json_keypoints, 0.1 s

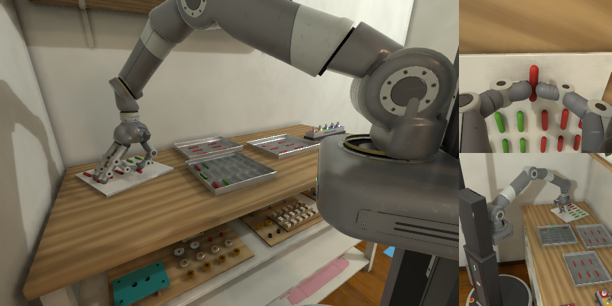R 760 -63 41, 2 5 -100, 31 95 6, 4, tips 0 -17 158, 30 118 163, 0 10 160, -30 119 162. Base. Camera 177 454 332, 37 -87 -32, -92 -38 -3
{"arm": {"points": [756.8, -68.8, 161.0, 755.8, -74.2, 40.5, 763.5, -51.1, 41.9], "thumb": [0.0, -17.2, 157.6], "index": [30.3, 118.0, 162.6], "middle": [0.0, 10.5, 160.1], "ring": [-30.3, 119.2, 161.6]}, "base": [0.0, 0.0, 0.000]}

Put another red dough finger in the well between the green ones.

{"arm": {"points": [704.9, -96.0, 168.0, 703.8, -98.5, 47.6, 711.5, -80.1, 48.8], "thumb": [0.0, -15.4, 157.0], "index": [30.3, 114.6, 164.6], "middle": [0.0, 8.5, 158.8], "ring": [-30.3, 115.8, 164.3]}, "base": [0.3, 0.0, 0.000]}
